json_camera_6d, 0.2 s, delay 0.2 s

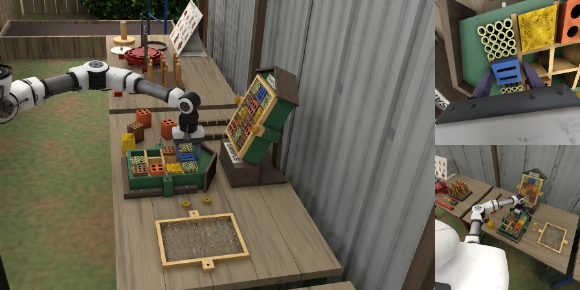R -113 45 1666, -6 86 51, -97 6 -22, 63. Base. Camera 1730, 6 -86 -51
{"arm": {"position": [-0.113, 0.045, 1.666], "rotation": [0.223, 0.510, -0.830, -0.973, 0.061, -0.224], "gripper": 0.063}, "base": [0.000, 0.000, 0.000]}

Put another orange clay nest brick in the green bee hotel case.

{"arm": {"position": [-0.112, 0.021, 1.657], "rotation": [0.236, 0.510, -0.827, -0.970, 0.067, -0.236], "gripper": 0.067}, "base": [0.000, 0.000, 0.000]}
